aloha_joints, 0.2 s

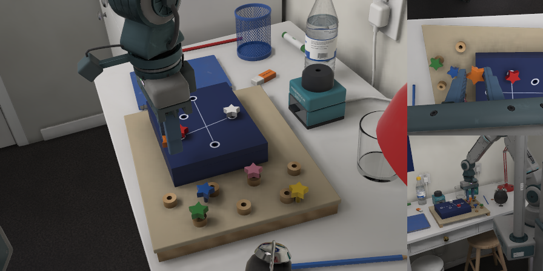R joints -35 28 7 110 -5 43 25, 417 311 131, 0 0 -100, -35 94 0, 26. Torso joints 477. Camera 499 -233 554, -5 79 -61, 100 -1 -10
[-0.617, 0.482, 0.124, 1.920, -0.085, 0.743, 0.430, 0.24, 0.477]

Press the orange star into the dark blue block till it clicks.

[-0.604, 0.574, 0.144, 1.750, -0.107, 0.823, 0.343, 0.00, 0.477]
